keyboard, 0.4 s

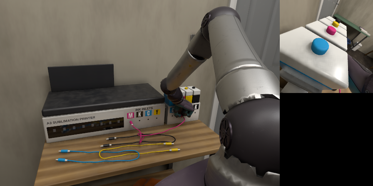R 221 456 866, -7 98 18, 95 0 32, 0, tips 15 36 105, 19 56 108, 7 45 62, -10 43 56, -22 42 51. Base. Camera 1296, 1 35 94, 100 -2 0

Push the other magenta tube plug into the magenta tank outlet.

> d4 f2 s7 z7 thumb -2 -13 4 index -3 13 5 B 0 0 0.1
